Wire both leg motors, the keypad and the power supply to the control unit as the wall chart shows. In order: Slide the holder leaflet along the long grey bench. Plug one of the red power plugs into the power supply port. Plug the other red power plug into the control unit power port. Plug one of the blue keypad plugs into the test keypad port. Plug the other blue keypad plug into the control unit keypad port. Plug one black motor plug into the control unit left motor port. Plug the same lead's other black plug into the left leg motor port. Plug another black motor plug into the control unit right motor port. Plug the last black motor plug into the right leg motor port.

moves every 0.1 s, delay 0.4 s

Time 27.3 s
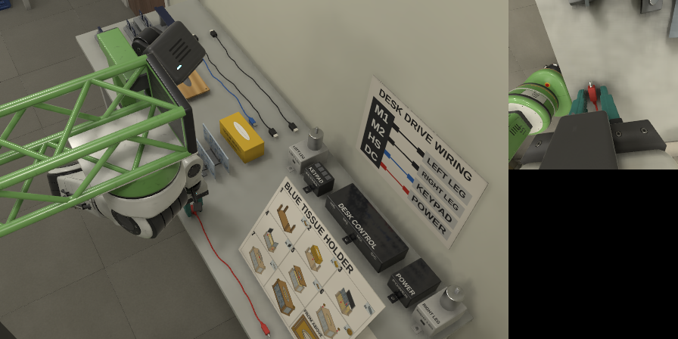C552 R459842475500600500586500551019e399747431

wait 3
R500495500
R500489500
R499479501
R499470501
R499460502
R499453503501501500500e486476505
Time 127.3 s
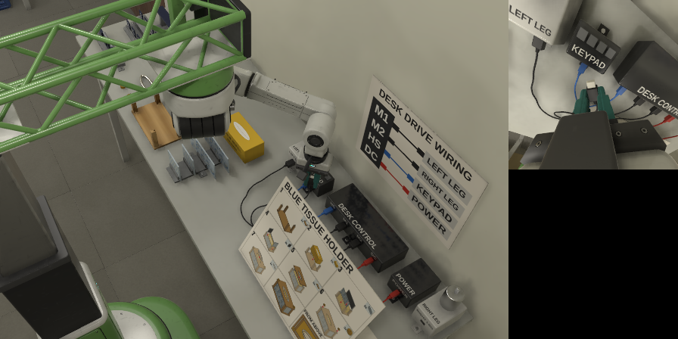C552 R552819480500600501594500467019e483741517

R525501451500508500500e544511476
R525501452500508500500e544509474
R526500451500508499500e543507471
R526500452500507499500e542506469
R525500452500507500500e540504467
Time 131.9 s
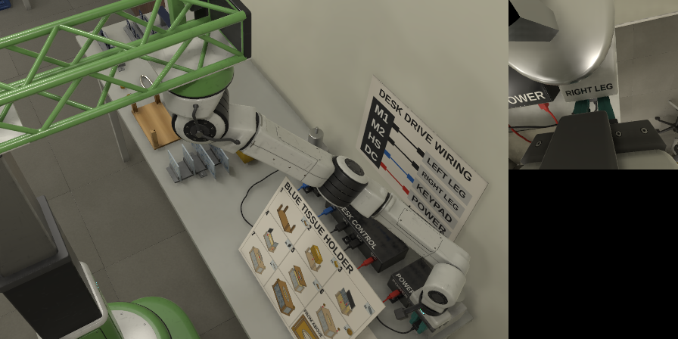C552 R614835381500600500550500413019e556743431

hold
hold
R500499500500500500500
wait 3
R500499500500500500512
hold
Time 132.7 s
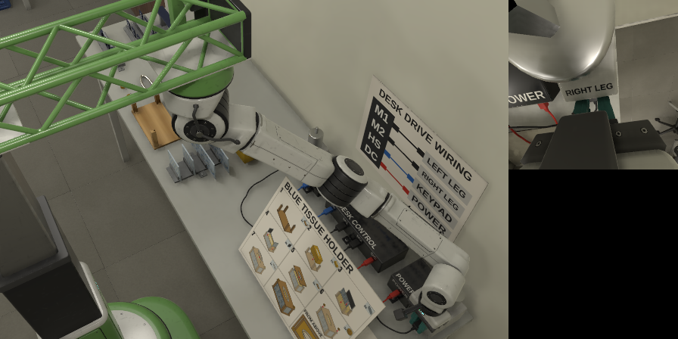C552 R614835381501600500550500413019e556743431

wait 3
R499500500
R499499500
R498494499
R498487499
R498478499
R499468500500500500539
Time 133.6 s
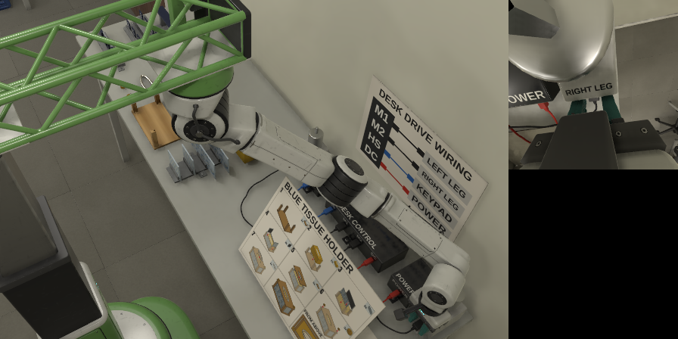C552 R614835381501600500550500413031e556743431

R500458500
R501453501500500501500
R501453501e510482514
R501459500e509482511
R500471500
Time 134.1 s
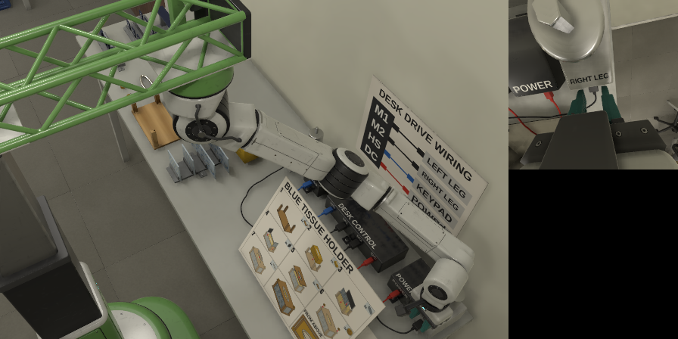C552 R613823380501600500550500413031e558740439

R500483500500500501500
R500492500
hold
hold
hold
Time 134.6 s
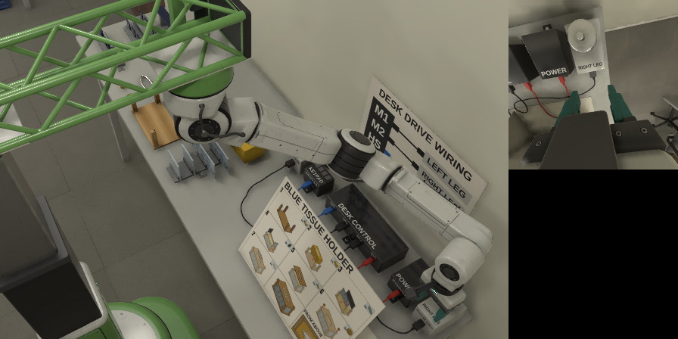C552 R613804381501600500550500413062e562733445

hold
hold
hold
hold
hold
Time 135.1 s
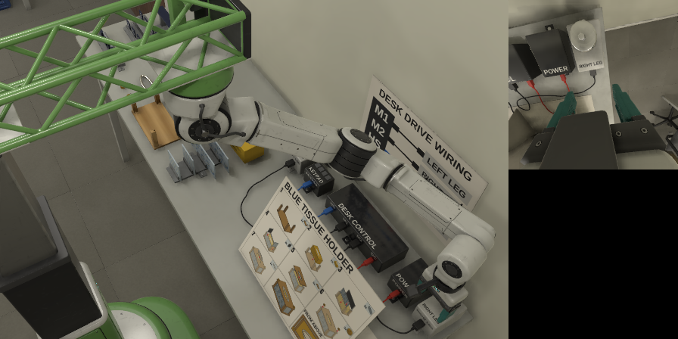C552 R613802381500600500550500413070e562733444

hold
hold
hold
hold
hold
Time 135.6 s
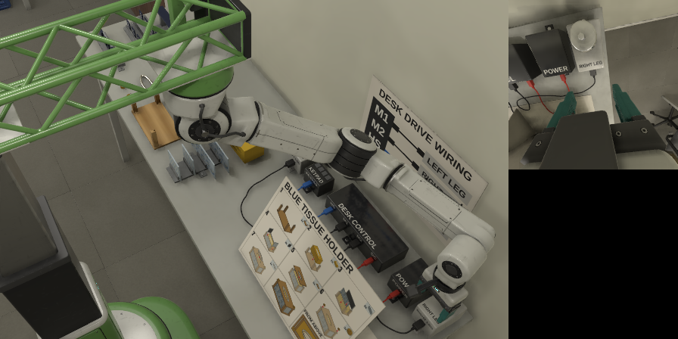C552 R613802381500600500550500413070e562733444

done
